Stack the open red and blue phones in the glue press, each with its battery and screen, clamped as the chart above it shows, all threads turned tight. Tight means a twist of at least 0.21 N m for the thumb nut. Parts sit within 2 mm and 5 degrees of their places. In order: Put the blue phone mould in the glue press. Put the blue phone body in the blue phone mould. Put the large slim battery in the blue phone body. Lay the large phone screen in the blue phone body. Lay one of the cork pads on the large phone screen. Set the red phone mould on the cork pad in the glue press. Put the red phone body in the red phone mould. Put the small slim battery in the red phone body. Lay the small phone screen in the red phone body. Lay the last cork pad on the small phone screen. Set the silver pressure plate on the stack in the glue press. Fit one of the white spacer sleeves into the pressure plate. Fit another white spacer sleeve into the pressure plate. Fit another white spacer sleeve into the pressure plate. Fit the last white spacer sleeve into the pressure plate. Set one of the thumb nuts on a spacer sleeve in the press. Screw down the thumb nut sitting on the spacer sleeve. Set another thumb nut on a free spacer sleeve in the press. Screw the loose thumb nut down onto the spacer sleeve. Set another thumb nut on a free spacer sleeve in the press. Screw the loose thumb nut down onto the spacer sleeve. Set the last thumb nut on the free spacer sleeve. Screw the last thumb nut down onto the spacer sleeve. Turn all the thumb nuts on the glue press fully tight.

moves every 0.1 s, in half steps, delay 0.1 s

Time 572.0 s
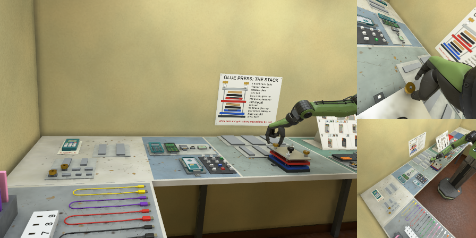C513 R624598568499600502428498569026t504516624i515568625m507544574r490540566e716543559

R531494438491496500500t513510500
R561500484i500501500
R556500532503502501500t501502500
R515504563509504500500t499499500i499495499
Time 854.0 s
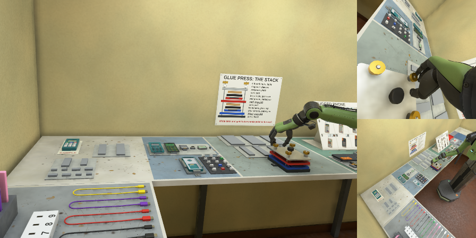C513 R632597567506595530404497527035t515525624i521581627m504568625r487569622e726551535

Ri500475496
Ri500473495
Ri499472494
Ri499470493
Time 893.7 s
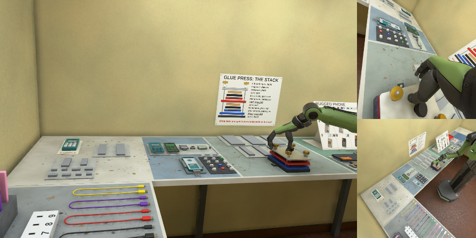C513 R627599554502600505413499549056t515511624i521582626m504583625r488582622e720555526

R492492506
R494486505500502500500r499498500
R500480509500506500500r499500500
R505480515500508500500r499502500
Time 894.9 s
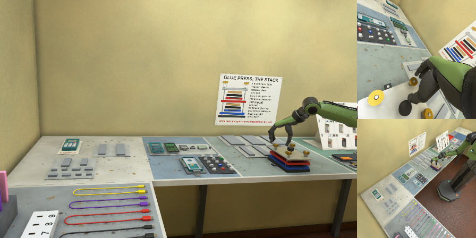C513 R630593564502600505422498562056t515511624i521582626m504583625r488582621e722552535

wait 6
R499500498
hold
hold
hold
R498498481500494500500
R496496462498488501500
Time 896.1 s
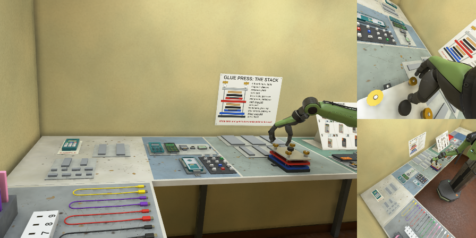C513 R630593563502600505421498562056t515511624i521582626m504583625r488582621e722552534

R498498446498484501500
R499500435498480501500
R504500426498478501500
R511500423496478502500
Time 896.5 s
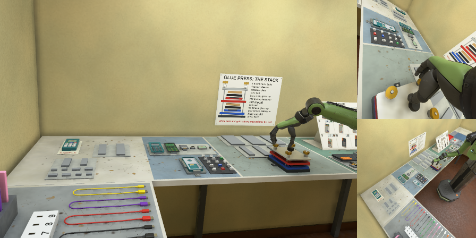C513 R630593551501600504414498551056t515511624i521582626m504583625r488582621e724554524

R518500422496480502500
R522500422496480502500
R525500428496482502500
R525502434496486502500
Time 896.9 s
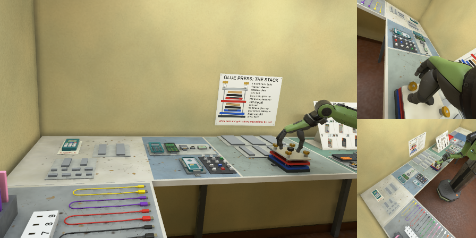C513 R634593535499600502407498538056t515511624i521582626m504583625r488582621e729554509

R524506446498488501500
R519510459498492501500
R512516477
R503520492
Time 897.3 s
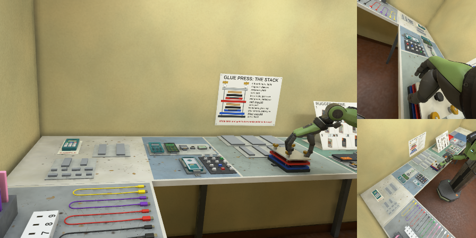C513 R638594525498600501405498531056t515511624i521582626m504583625r488582621e733552499

R499520498
R498516501
R499510503
R500504504
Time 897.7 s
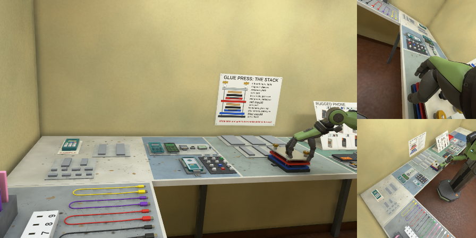C513 R639598525498600500405498531056t515511624i521582626m504583625r488582621e733552499

R501500506
R501500506500502500500
R496500506
R494500507
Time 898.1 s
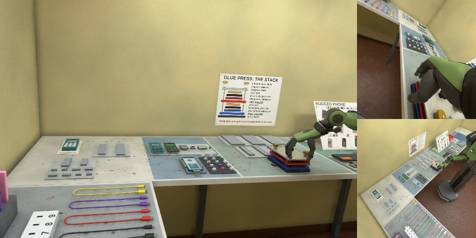C513 R639598526498600501405498532056t515511624i521582626m504583625r488582621e733553501

R492500508500502500500r499502500
R493500510
R491500510r498505501
R491500510500502500500r497507501
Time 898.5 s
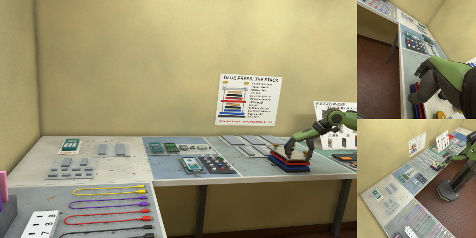C513 R638598527498600501405498532056t515511624i521582626m504583625r490578621e732553502

Rr497509501
Rr496512501
Rr496513501
Rr495514500
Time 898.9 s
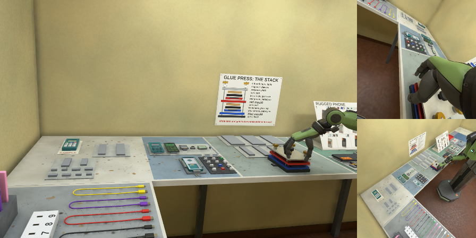C513 R637598527498600501405498533056t515511624i521582626m504583625r490577621e732553502

Rr495515500
Rr494515500
Rr494514500
R495502509r493515500
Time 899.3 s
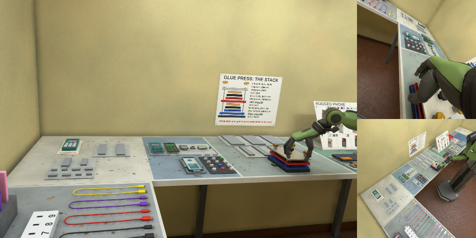C513 R637598527498600501405498532056t515511624i521582626m504583625r489580621e732553502

hold
Rr492516499
hold
Rr491517499
hold
R492500517r491517499
R492500521498504501500r491518499
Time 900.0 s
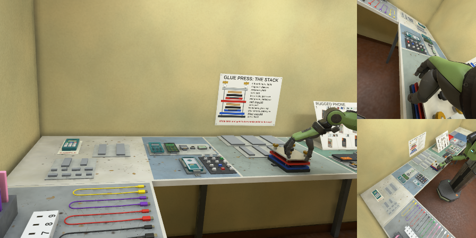C513 R637598527498600501405498532056t515511624i521582626m504583625r489580621e732553502

R492500521
Rr489519500
Rr489519500
Rr488520500
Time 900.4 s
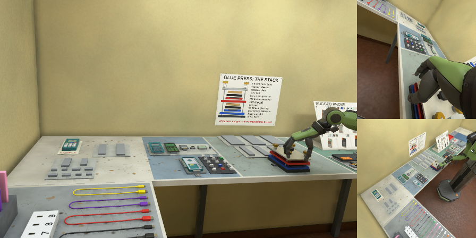C513 R637598527498600501406498533056t515511624i521582626m504583625r489580621e732553503

Rr488521499
hold
Rr487522499
hold
Rr486523499
Rr486523498
R494504520500504500500r486524498
R492504526
R492504530500506500500r485525498
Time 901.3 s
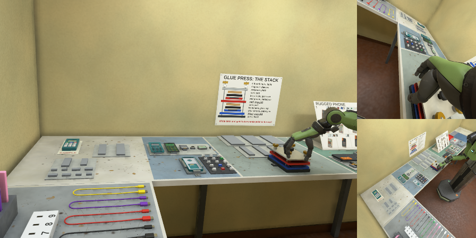C513 R637598527498600501406498534056t515511624i521582626m504583625r489580621e732553503

R492504530
R493504529r484526497
Rr483527497
Rr482528497
Rr482529497
Rr481529496
Rr480530496
hold
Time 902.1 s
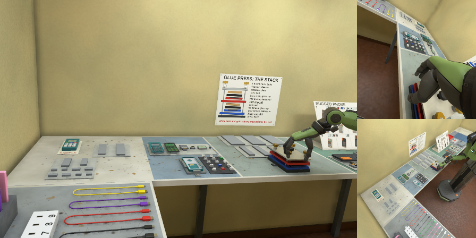C513 R637598527498600501406498534056t515511624i521582626m504583625r489580621e732553503

Rr479531495
hold
Rr478532495
R494504525500502500500
R496504520r477531494
R496504515498502501500r477530494
R495504513498500501500
R494504511500500500500
